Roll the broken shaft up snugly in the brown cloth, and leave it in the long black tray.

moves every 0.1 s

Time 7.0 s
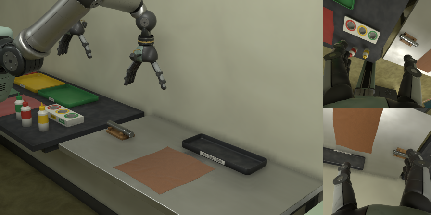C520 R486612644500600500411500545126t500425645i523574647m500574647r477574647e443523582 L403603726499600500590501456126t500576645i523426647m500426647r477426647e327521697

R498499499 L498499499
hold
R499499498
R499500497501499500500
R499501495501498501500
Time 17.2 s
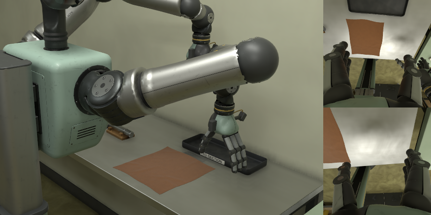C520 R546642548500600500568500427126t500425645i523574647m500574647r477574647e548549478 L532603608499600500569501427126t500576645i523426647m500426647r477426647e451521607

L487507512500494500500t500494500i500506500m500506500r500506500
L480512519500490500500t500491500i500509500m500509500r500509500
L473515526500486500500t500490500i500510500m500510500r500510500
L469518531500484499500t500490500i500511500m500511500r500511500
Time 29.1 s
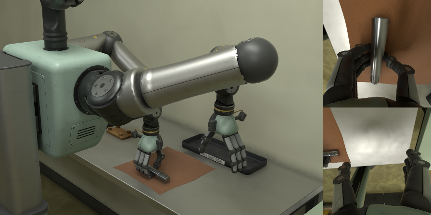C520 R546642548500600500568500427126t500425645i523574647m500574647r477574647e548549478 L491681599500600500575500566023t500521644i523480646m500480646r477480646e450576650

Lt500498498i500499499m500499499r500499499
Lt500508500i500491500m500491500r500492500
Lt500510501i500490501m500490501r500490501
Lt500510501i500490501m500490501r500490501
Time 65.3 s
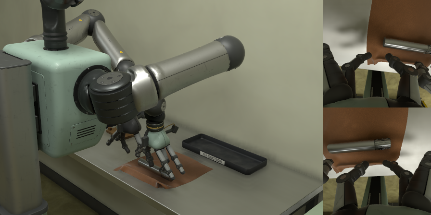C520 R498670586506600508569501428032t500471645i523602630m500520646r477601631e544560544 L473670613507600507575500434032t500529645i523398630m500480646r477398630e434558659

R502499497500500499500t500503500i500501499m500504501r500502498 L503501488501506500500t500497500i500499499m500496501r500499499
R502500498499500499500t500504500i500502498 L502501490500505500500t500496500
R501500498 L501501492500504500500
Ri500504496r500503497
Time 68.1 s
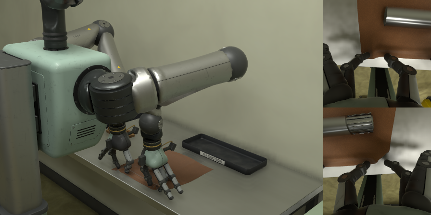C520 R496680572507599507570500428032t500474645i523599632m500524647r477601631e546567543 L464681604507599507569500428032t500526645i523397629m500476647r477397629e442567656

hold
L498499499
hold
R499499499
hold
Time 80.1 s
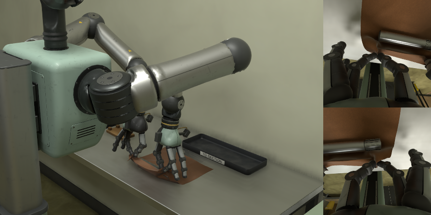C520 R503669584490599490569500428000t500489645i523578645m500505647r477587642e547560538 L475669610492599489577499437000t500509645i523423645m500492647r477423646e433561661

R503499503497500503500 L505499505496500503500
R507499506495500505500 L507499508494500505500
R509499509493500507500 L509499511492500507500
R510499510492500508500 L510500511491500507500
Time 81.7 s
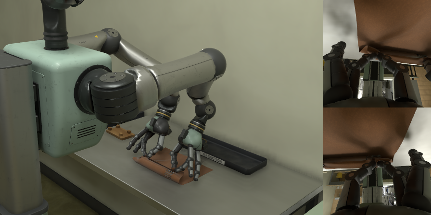C520 R515675595458581459569499428000t500489645i523578645m500505647r477587642e534572561 L487676623463581455578500437000t500509645i523423645m500492647r477423646e449573651

hold
L499500499
hold
hold
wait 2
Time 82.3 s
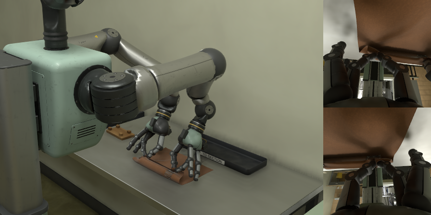C520 R515675595458581459569499428000t500489645i523578645m500505647r477587642e534572561 L487677623463581455578500437000t500509645i523423645m500492647r477423646e449574651

hold
L499499499499500500500
Rr500503498
Rt500524487i500503499m500465476r500504497
Rt500508494i500513493m500486490r500508494
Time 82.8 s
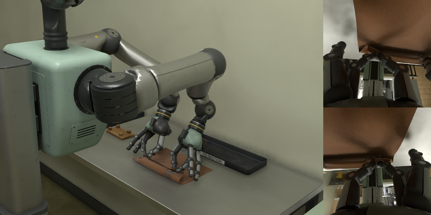C520 R515675595458581459569499428000t500489645i523578645m500505647r477587641e534572561 L487676623463581454578499437000t500509645i523423645m500492647r477423646e449574651

Rt500491499i500516491m500510498r500514489
Rt500486500i500519487m500517500r500513490
Rt500484501i500514489m500520501r500511491
Rt500490501m500513501r500506495
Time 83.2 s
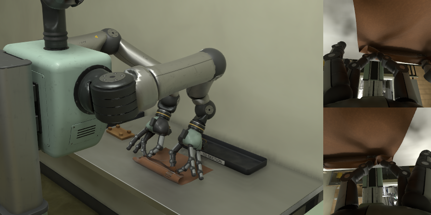C520 R515675595458581459569499428016t500481644i523597634m500515646r477596635e534572561 L487676623463581454578499437000t500509645i523423645m500492647r477423646e449574651

Rt500496500i500504496m500505500r500507494
Ri500504496m500500501
Ri500503498m500499500r500504496
Rt500503499i500504497m500496499r500501499
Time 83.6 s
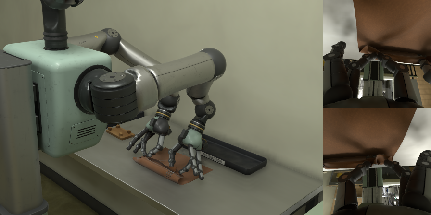C520 R515675595458581459569499428031t500475645i523599633m500524647r477602630e534572561 L487676623463581454578499437000t500509645i523423645m500492647r477423646e449574651

Rt500507498i500500499m500491497r500497503
Rt500506499i500496504m500493498r500494505
Rt500498501i500503497m500503501r500501499
Ri500504496
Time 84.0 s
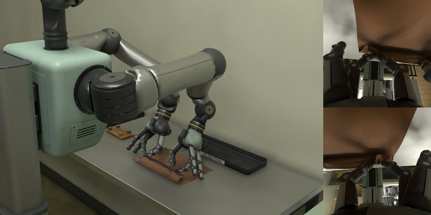C520 R515675595458581459569499428020t500480644i523598634m500517645r477599633e534572561 L487676623463581454578499437000t500509645i523423645m500492647r477423646e449574651

Ri500505495
hold
hold
R499498499
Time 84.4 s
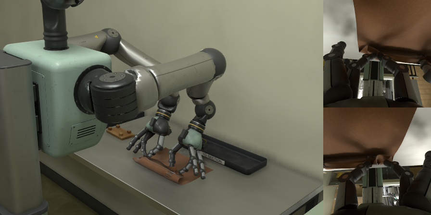C520 R515675595458581459569499428029t500476645i523602629m500523646r477603629e534572561 L487676623463581454578499437000t500509645i523423645m500492647r477423646e449574651

hold
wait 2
Lt500490495i500497498m500516492r500496498
Lt500501498i500487493m500502497r500487493
Lt500512500i500482489m500489500r500481489
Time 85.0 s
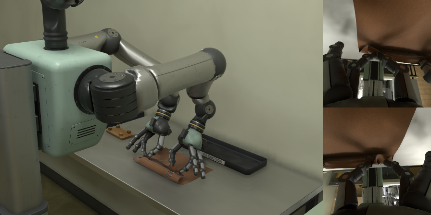C520 R515675595458581459569499428029t500476645i523602629m500523646r477603629e534572561 L487676623463581454578499437000t500510644i523416642m500492646r477415642e449574651

Lt500515500i500482489m500485500r500486491
Lt500514501i500485489m500485501r500488491
Li500492494r500492493
Lt500504500i500495496r500493494
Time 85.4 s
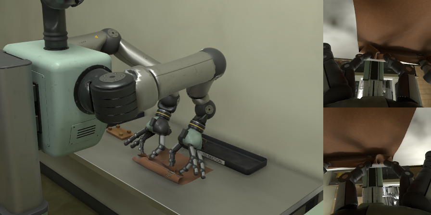C520 R515675595458581459569499428029t500476645i523602629m500523646r477603629e534572561 L487676623463581454578499437029t500524645i523399630m500477646r477400631e449574651

Lm500499500
hold
hold
R501499500501500499500 L500498501502500499500
R504498502503500498500 L503497504503500498500
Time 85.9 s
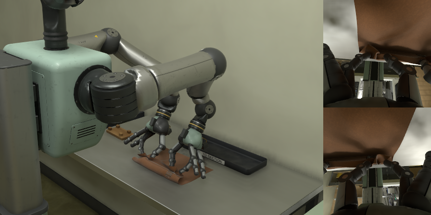C520 R516675595459582460569500428029t500476645i523602629m500523646r477603629e534572560 L488676623464582455578500437030t500525645i523397629m500477646r477398629e449573651

R507496505505500495500 L505495506505500496500
R510495506506500493500 L506493509508500493500
R509490503508500491500 L502487509510500492500
R506483499510500489500 L498481506512500491500
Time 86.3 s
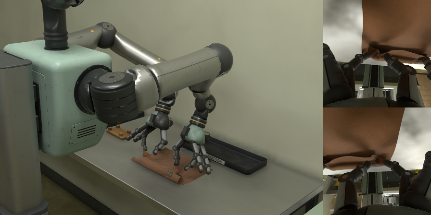C520 R520672597469590469569499428029t500476645i523602629m500523646r477603629e538568555 L490673628472590466577500437030t500525645i523397629m500477646r477398629e445568654

R503478495512500488500 L495479503513500490500
R502477493512500488500 L493478501513500490500
R501481494510500491500 L494481501510500491500
R501487496506500494500 L496487501507500494500e489486503
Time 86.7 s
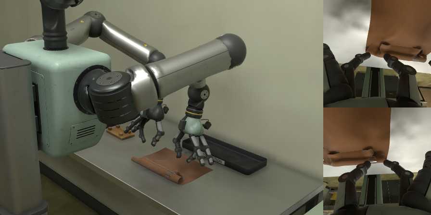C520 R521664595483597484569500428029t500476645i523602629m500523646r477603629e545558542 L488664629486597482577499437030t500525645i523397629m500477646r477398629e435559659

R500494498503500497500 L498494501504500497500e496492500
R500498500 Le500497499
hold
L499499499
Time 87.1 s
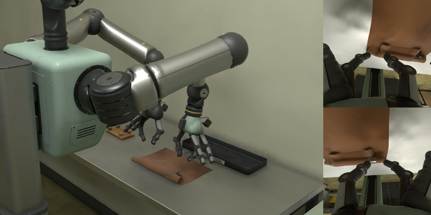C520 R522663595485598485569500428029t500476645i523602629m500523646r477603629e545557540 L488664629487598484577500437030t500525645i523397629m500477646r477398629e433557659

hold
hold
R499499499
R499499499 L499499499
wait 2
Rt500499500
Rt500491503i500496504m500509503r500495504
Rt500474505i500486510m500521503r500486510
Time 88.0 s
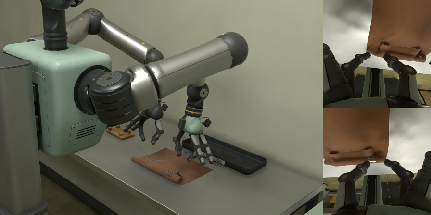C520 R522663595485598485569500428038t500472646i523601630m500527648r477600631e545557540 L488663629487598484577500437030t500525645i523397629m500477646r477398629e433557659

Rt500461503i500477515m500539502r500477515
Rt500458498i500476514m500539499r500477514
Rt500469495m500527497
Rm500516496r500491504
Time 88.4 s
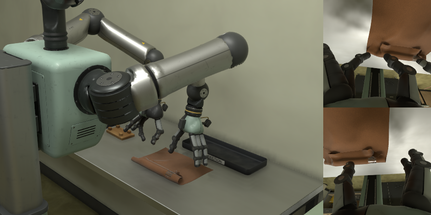C520 R522663595485598485569500428120t500430647i523576646m500568648r477577646e545557540 L488663629487598484577500437030t500525645i523397629m500477646r477398629e433557659

Rt500491497
hold
Rt500498499
Lt500508503i500505504m500492503r500504504
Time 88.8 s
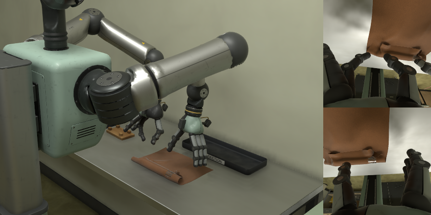C520 R522663595485598485569500428126t500425645i523575646m500573647r477574647e545557540 L488663629487598484577500437031t500525645i523397629m500477647r477398629e433557659

Lt500524505i500514510m500475504r500513510
Lt500538503i500519513m500464502r500523515
Lt500542498i500523513m500463498r500521512
Li500517509m500471496r500517508
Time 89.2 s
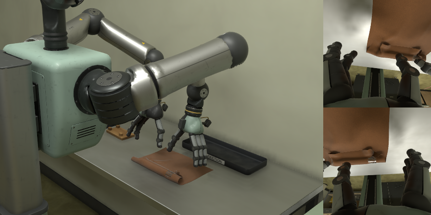C520 R522663595485598485569500428126t500425645i523575646m500573647r477574647e545557540 L488663629487598484577500437106t500562649i523419644m500438649r477419644e433557659

hold
Lt500510497m500492498
Lt500506498m500497499
Rt500502500i500497500m500498500r500498500 L499499500500499500500t500501499i500503500m500501500r500503501
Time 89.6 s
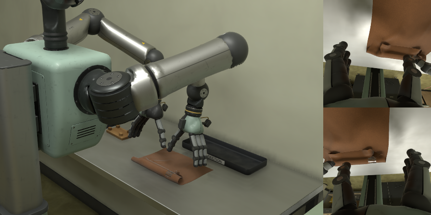C520 R522663595485598485569500428126t500425645i523574646m500573647r477574647e545557540 L488663629487598484577500437126t500575645i523426647m500427647r477426646e433557659

R495500500501500499500t500506500i500494500m500494500r500495500 L497499502500498500500t500495500i500506500m500505500r500507501
R491500500502500499500t500509500i500491500m500491500r500492500 L494499504501496500500t500491500i500509500m500509500r500510501
R488500500502500500500t500510500i500490500m500490500r500490500 L490499507502494499500t500490500i500510500m500510500r500511500
R485501500503500500500t500510500i500490500m500490500r500490500 L487498510503492499500t500491499i500510499m500510499r500510499
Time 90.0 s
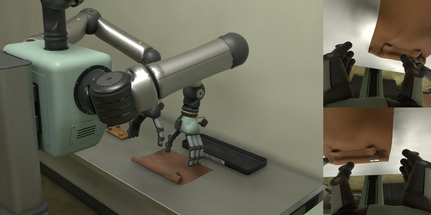C520 R519663596485598487569501428113t500433645i523565647m500564647r477565647e545557540 L486663631489598485581500441113t500567646i523435647m500436647r477436647e430557661

R479501500504501499500t500508500i500490500m500490500r500489500 L485498513503490499500t500493499i500510499m500510499r500510499
R474501500505501499500t500506500i500489500m500489500r500490500 L484498514503488499500t500494500i500510500m500511500r500510500
R472502501505500499500t500506500i500489500m500489500r500490500 L483498515504487498500t500494500i500511500m500511500r500510500
R471502501505500500500t500506500i500489500m500489500r500489500 L482498516504488498500t500493499i500511500m500511500r500511500
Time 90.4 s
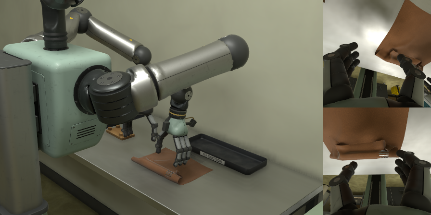C520 R507665597487599495569506428089t500442646i523550647m500550647r477551647e546559540 L478663638494599489591501458090t500558646i523450646m500451647r477450647e421557665

R471502501505500500500t500507500i500489500m500489500r500489500 L482498516504488499500t500492499i500512500m500511500r500511500
R471502500506501499500t500508500i500488500m500488500r500489500 L483499515504488499500t500491499i500512500m500511500r500512500
R470503500506501499500t500509500i500488500m500489500r500489500 L483499515504488499500t500491500i500511500m500511500r500511500
R471503501506500500500t500510500i500495500m500495500r500495500 L483498515504487499500t500490500i500505500m500505500r500505500
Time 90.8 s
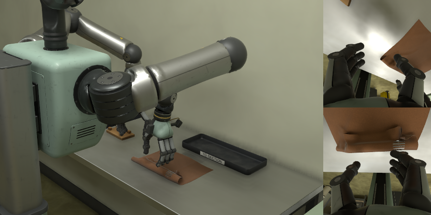C520 R494666597488599503569511428068t500451646i523537647m500537647r477538647e545561542 L471663645497600493597501475068t500549645i523463646m500463647r477463647e411557669

R472502501505500500500t500510499i500496500m500496500r500495500e495502510 L483498514504488499500t500490500i500504500m500504500r500504500
R473502500505500500500t500510499 L483498514504488499500t500490500e482498503
R478501500504500499500t500509500i500498500 L485498513503489499500t500499500i500501500m500501500r500501500
R484501500503501500500t500503499i500496499m500497499r500496499 L488499510502491499500t500493499i500505499m500506499r500505499
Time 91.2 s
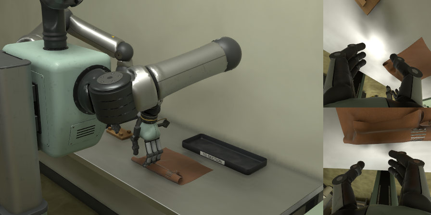C520 R485667598488599510569515429057t500460645i523535647m500534647r477535647e543562547 L465662651500600498600500491058t500541645i523465646m500465647r477465647e402557670

R489501499502500500500t500510499i500493499m500493499r500493499 L491499507502494499500t500498500i500501500m500501500r500501500
R492500499502500500500t500502500i500499500m500500499r500499500 L494499504502496500500t500495500
Rt500505500i500499500m500499500r500499500 L497499501t500493500i500503500m500502500r500503500
Rt500499500i500503500m500503500r500503500 Lt500486498i500507499m500506499r500507499
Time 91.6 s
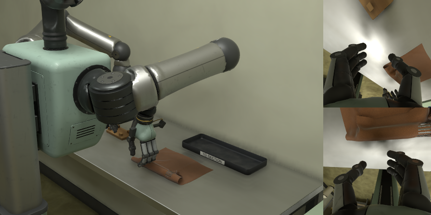C520 R481667598488599512568517429049t500466645i523531646m500532646r477532647e542562549 L462662654500600500600500498049t500535645i523468646m500468646r477468646e398557671

Rm500502501 L500499499t500499500i500499500m500499500r500499500
Rt500499500
hold
hold
R500500499 L501499498
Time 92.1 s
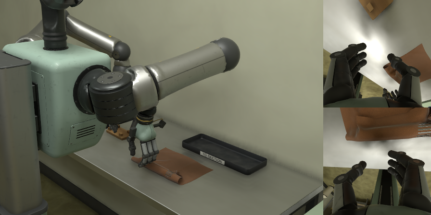C520 R481667598488599512568517429051t500465645i523533646m500534647r477534646e542562549 L462662654500600500600500498050t500535645i523467646m500467646r477467647e398557671

hold
hold
R501500499
R503503502
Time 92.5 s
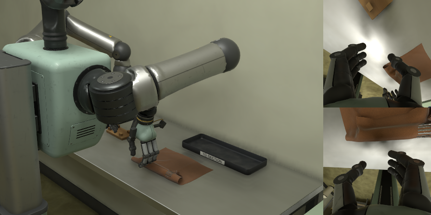C520 R482668599488599512568517429051t500465645i523533646m500534647r477534646e542563549 L462662654500600500600500498051t500535645i523466646m500466646r477467647e399557671

R506507506
R508511509
R511513512
R516509516
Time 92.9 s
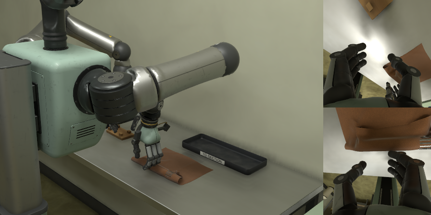C520 R486673604488599512568517429051t500465645i523533646m500534647r477534646e542566549 L463662654500600500600500498051t500535645i523466646m500466646r477467647e399557671

R520503520
R523501521i500501501
R524502522i500502501 L500499499
R524501522i500502502
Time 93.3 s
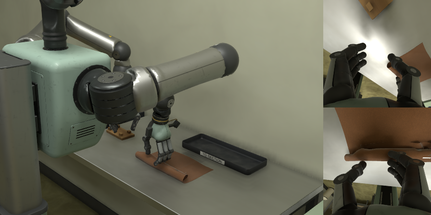C520 R496672614488599512568516429050t500465645i523534646m500532646r477534646e542567550 L462662654500600500600500498051t500535645i523466646m500466646r477467647e399557671

R523500521i500501500
R522498520m500502501
R518494516m500503501
R505486504
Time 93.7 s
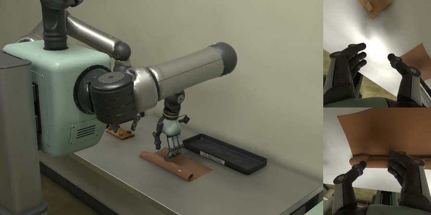C520 R504671621488599511568516429052t500465645i523534646m500534647r477534646e540566552 L463662654500600500600500497051t500535645i523466646m500466646r477467647e399557671

R488482488m500501500e502488494
R476488476e503490493
R471496471m500499499e503495494
R477500477e502500497
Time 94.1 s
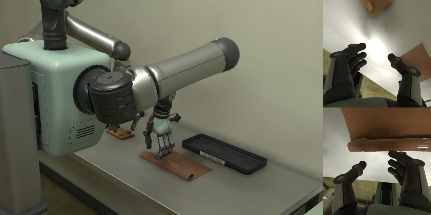C520 R494667612488599512568517429051t500465645i523534646m500534646r477534646e542562549 L462662654500600500600500497051t500535645i523466646m500466646r477467647e399557671

R486500486
R493500492
hold
R499499498
hold
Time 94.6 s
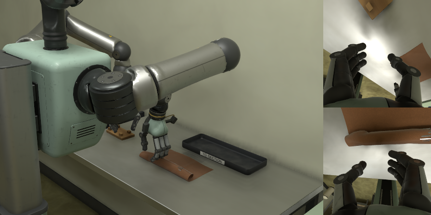C520 R492667609488599512568517429051t500465645i523534646m500533646r477534646e542562548 L463662654500600500600500497051t500535645i523466646m500466646r477467647e399557671

R500500499
R502505502
R505511506
R509513511
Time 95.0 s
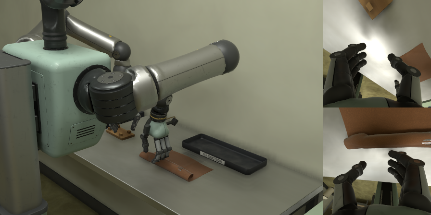C520 R493670612488599512568517429051t500465645i523534646m500533646r477534646e542564549 L462662654500600500600500498051t500535645i523466646m500466646r477467647e399557671

R514512515
R520507519
R524503522i500501501
R525502523
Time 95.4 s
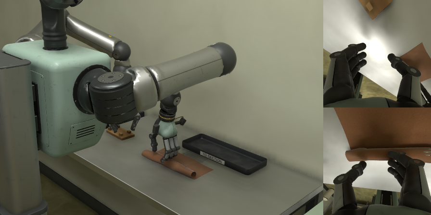C520 R502673621489599512568516429050t500465645i523534646m500532645r477534646e540567552 L462662654500600500600500497051t500535645i523466646m500466646r477467647e399557671

R526501524
R525501523m500502501
R522499521m500502502
R511488510
